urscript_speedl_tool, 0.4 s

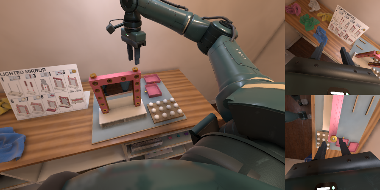R -40 240 483, -2 100 0, -61 -1 79, 40. L -470 118 115, -45 71 54, 77 0 64, 54. Base. Head -35 44. Camera 609, 0 70 72, 100 0 0

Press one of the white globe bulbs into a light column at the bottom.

speedl(in_tool([0.028, -0.016, -0.014, -0.02, 0.03, -0.85]), a=5) # right
rq_move(162) # right
speedl(in_tool([0.000, 0.000, 0.000, 0.00, 0.00, 0.00]), a=5) # left
rq_move(129) # left
set_base([0.000, 0.000, 0.000])
set_head([0.00, 0.00])
